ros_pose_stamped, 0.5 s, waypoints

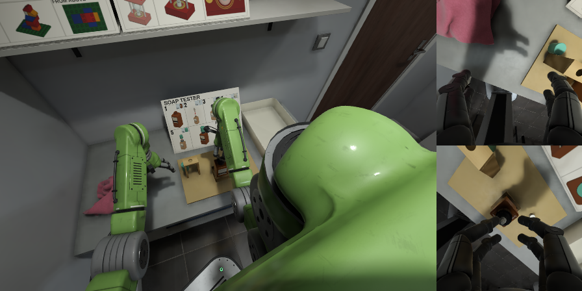R 427 -385 986, 0 0 -100, 43 -90 0, 30, tips 18 -23 147, 18 23 147, -18 23 147, -18 -23 147. L 521 -93 987, 0 0 -100, 0 -100 0, 126, tips 18 74 147, 18 -74 147, -18 -74 147, -18 74 147. Base. Camera 89 -51 1645, 46 -41 -79, -66 -75 0
right_pose: {position: {x: 0.4266, y: -0.3848, z: 0.9857}, orientation: {x: -0.975, y: -0.223, z: 0.000, w: 0.002}}
right_gripper: {position: 0.0299}
right_thumb: {thumb_x: 0.0184, thumb_y: -0.0230, thumb_z: 0.1466}
right_index: {index_x: 0.0184, index_y: 0.0229, index_z: 0.1469}
right_middle: {middle_x: -0.0184, middle_y: 0.0231, middle_z: 0.1466}
right_ring: {ring_x: -0.0184, ring_y: -0.0231, ring_z: 0.1466}
left_pose: {position: {x: 0.5213, y: -0.0926, z: 0.9871}, orientation: {x: -1.000, y: 0.000, z: 0.001, w: 0.001}}
left_gripper: {position: 0.1261}
left_thumb: {thumb_x: 0.0184, thumb_y: 0.0740, thumb_z: 0.1466}
left_index: {index_x: 0.0184, index_y: -0.0741, index_z: 0.1465}
left_middle: {middle_x: -0.0184, middle_y: -0.0741, middle_z: 0.1465}
left_ring: {ring_x: -0.0184, ring_y: 0.0741, ring_z: 0.1465}
base: {forward: 0.0000, left: 0.0000, turn_left: 0.000}

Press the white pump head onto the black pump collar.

right_pose: {position: {x: 0.4201, y: -0.4800, z: 0.9605}, orientation: {x: -0.955, y: -0.296, z: 0.003, w: 0.000}}
right_gripper: {position: 0.0307}
right_thumb: {thumb_x: 0.0184, thumb_y: -0.0231, thumb_z: 0.1466}
right_middle: {middle_x: -0.0184, middle_y: 0.0244, middle_z: 0.1464}
right_ring: {ring_x: -0.0184, ring_y: -0.0244, ring_z: 0.1463}
left_pose: {position: {x: 0.5223, y: -0.0937, z: 0.9866}, orientation: {x: -1.000, y: 0.000, z: 0.000, w: 0.001}}
base: {forward: -0.0002, left: 0.0002, turn_left: 0.000}
